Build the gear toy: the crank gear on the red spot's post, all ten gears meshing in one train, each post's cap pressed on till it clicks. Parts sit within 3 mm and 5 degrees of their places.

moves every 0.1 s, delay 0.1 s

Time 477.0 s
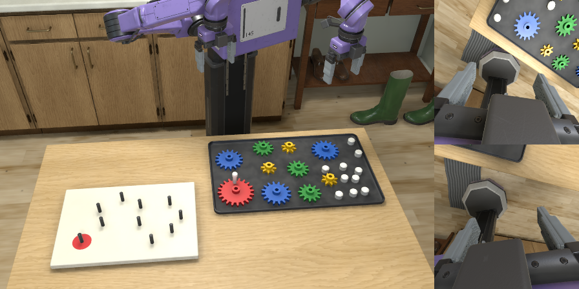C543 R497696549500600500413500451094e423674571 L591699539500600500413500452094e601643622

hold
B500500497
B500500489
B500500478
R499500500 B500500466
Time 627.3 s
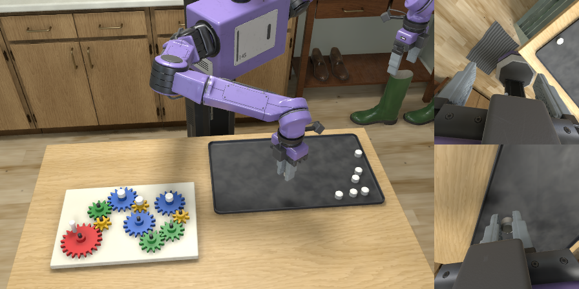C543 R542736470501600500439501579021e463671498 L641699553500600500425500433094e611637631

R430501478e445517511
R430501478e448518514
R430501478e452520516
R430501477e455522518
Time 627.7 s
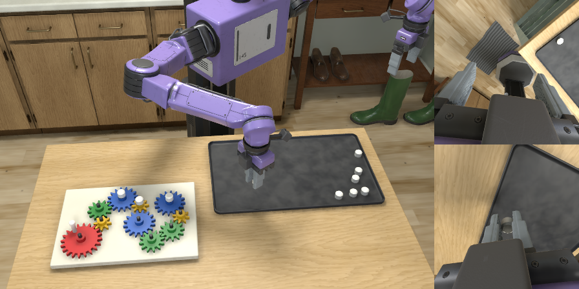C543 R519736462501600500439501579021e445677502 L641699553500600500425500433094e611637631

R430501477e459524519
R430501477
R430501477
R429502477
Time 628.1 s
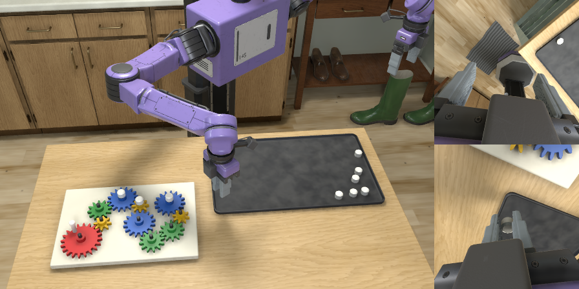C543 R497736454501600500439501579021e432685508 L641699553500600500425500433094e611637631

R433506479
R439511481
R453516485
R469519490
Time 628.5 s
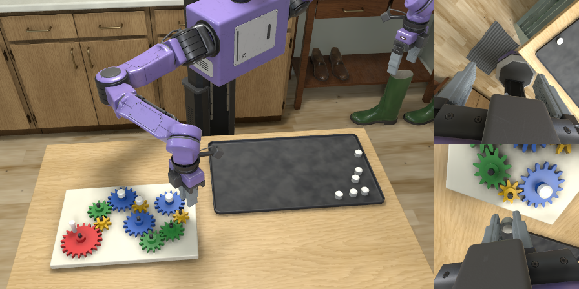C543 R477739448501600500439500579021e425691514 L641699553500600500425500433094e611637631

R485517495
hold
hold
hold
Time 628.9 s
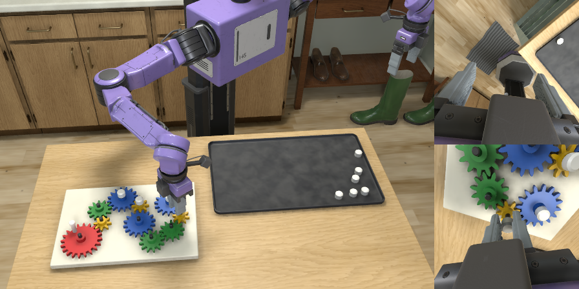C543 R473743446500600500439500579021e424692515 L641699553500600500425500433094e611637631

hold
R500503500
R499506500
R499509500
R499510501
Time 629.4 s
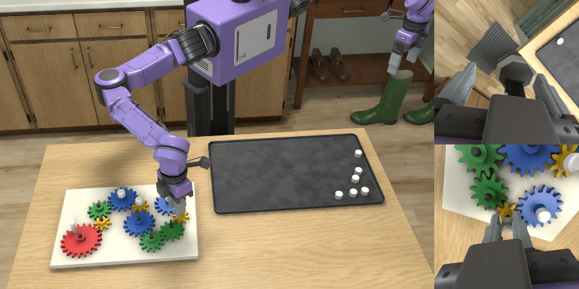C543 R473744446500600500439500579021e424693515 L641699553500600500425500433094e611637631

R500511501
R500512501
R500512500
R500510500
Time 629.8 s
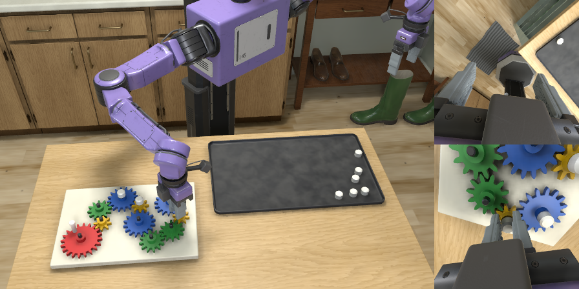C543 R473748446500600500439500579021e424693515 L641699553500600500425500433094e611637631

R500508500
hold
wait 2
R499503500
R499499500
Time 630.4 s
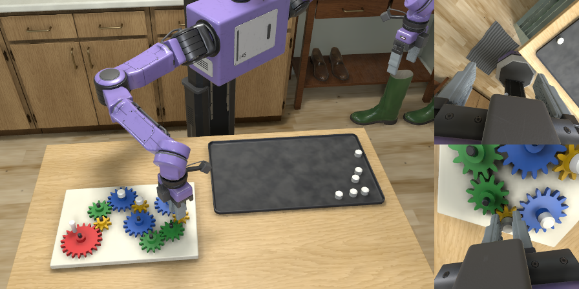C543 R473748446500600500439501579021e424693515 L641699553500600500425500433094e611637631

R499498500
hold
hold
R500498500
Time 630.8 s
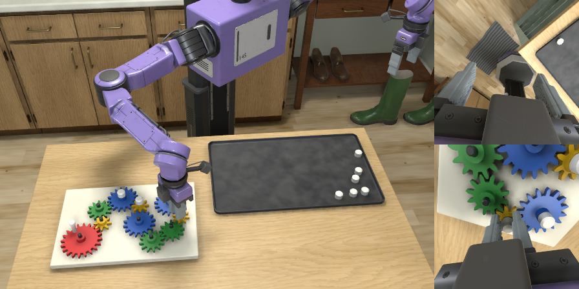C543 R473748446500600500439500579021e424693515 L641699553500600500425500433094e611637631

hold
hold
R500500500
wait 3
R500500500500500500512
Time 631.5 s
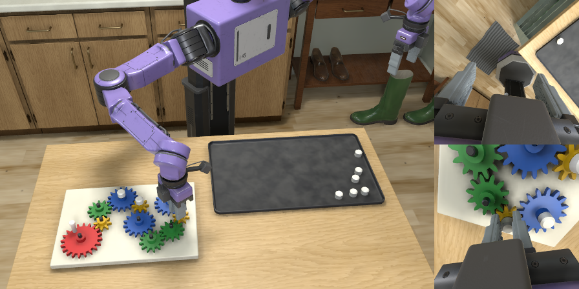C543 R473748446500600500439500579021e424693515 L641699553500600500425500433094e611637631

hold
hold
hold
R500496501
R500489501
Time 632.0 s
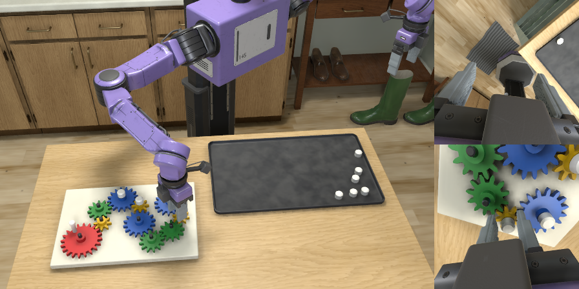C543 R473748446500600500439500579033e424693515 L641699553500600500425500433094e611637631

R505479503
R518471509502502498500
R534469517503503496500
R550475525505504494500
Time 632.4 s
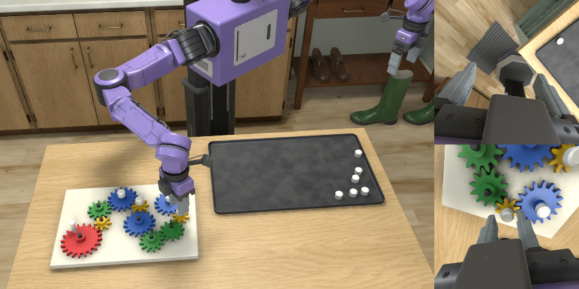C543 R477740448502600501440500580033e425692514 L640699553500600500425500433094e611637631

R560485530505504493500
R565493532505504493500
R566498533505504493500
R566500533505504493500
